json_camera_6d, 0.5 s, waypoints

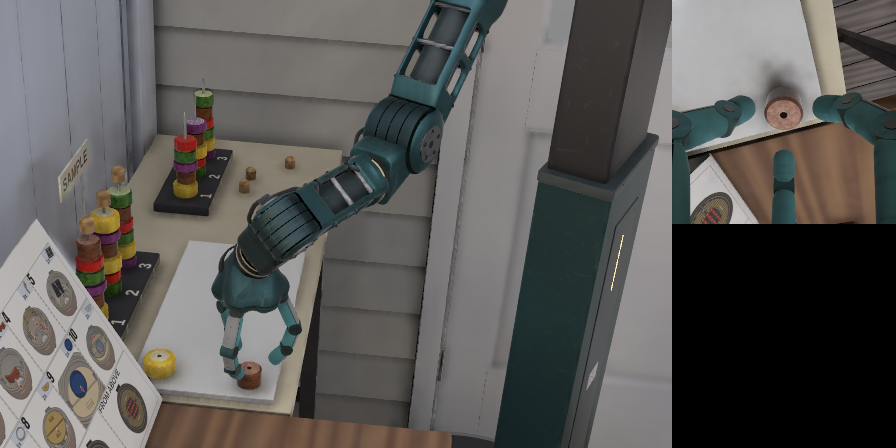R -117 176 1393, -6 87 48, 61 42 -68, 51, tips 0 -34 152, 29 17 153, -29 17 153. Base. Camera 894, 6 -87 -48
{"arm": {"position": [-0.117, 0.176, 1.393], "rotation": [0.792, -0.255, 0.554, 0.607, 0.416, -0.677], "gripper": 0.051, "thumb": [0.000, -0.034, 0.152], "index": [0.029, 0.017, 0.153], "middle": [-0.029, 0.017, 0.153]}, "base": [0.000, 0.000, 0.000]}

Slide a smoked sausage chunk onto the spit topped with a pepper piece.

{"arm": {"position": [-0.118, 0.189, 1.402], "rotation": [0.792, -0.254, 0.555, 0.608, 0.414, -0.678], "gripper": 0.040, "thumb": [0.000, -0.029, 0.152], "index": [0.024, 0.014, 0.153], "middle": [-0.024, 0.014, 0.153]}, "base": [0.000, 0.000, 0.000]}
